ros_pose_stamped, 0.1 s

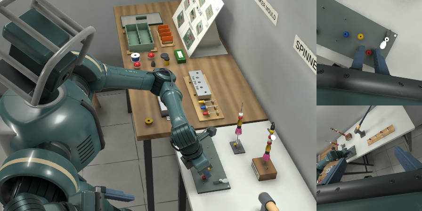R 276 -361 383, 68 35 -65, 9 -91 -40, 110. L 464 82 44, 35 16 -92, 42 -91 0, 22. Base. Camera 366 -790 1044, -4 77 -64, 100 3 -3
right_pose: {position: {x: 0.2765, y: -0.3614, z: 0.3835}, orientation: {x: -0.906, y: 0.035, z: -0.367, w: 0.207}}
right_gripper: {position: 0.1100}
left_pose: {position: {x: 0.4639, y: 0.0816, z: 0.0439}, orientation: {x: -0.957, y: -0.212, z: -0.193, w: 0.040}}
left_gripper: {position: 0.0223}
base: {forward: 0.0000, left: 0.0000, turn_left: 0.000}

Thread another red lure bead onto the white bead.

right_pose: {position: {x: 0.2764, y: -0.3614, z: 0.3835}, orientation: {x: -0.906, y: 0.034, z: -0.367, w: 0.207}}
left_pose: {position: {x: 0.4640, y: 0.0817, z: 0.0275}, orientation: {x: -0.957, y: -0.212, z: -0.193, w: 0.040}}
base: {forward: -0.0002, left: -0.0001, turn_left: 0.000}
